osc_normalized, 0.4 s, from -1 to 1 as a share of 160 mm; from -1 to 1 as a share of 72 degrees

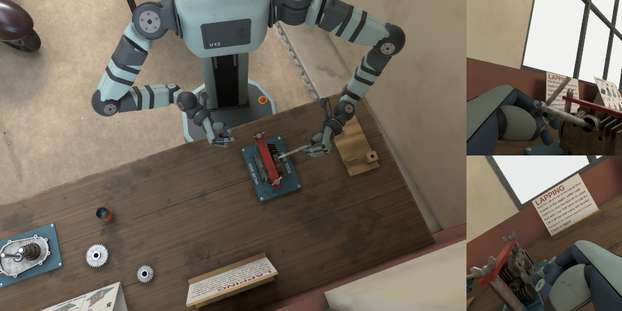R 377 -12 101, 28 94 -17, 96 -29 -1, 0, tips 17 37 67, 15 40 104, 5 37 62, -8 34 55. L 454 203 105, 21 -93 -30, -91 -7 -41, 0, tips 13 -52 97, 18 -36 103, 4 -25 95, -9 -37 46. Base. Camera 834 -46 1335, -31 2 -95, 13 99 -2

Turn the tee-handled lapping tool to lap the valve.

[0.003, -0.002, -0.001, 0.000, 0.000, 0.000, 1.00, 0.000, 0.000, 0.000, 0.000, 0.000, 0.000, 0.000, 0.000, 0.000, 0.000, 0.000, 0.000, -0.006, 0.030, 0.006, 0.000, 0.000, 0.000, 1.00, 0.000, 0.000, 0.000, 0.000, 0.000, 0.000, 0.000, 0.000, 0.000, 0.000, 0.000, 0.000, -0.001, 0.000, -0.001]
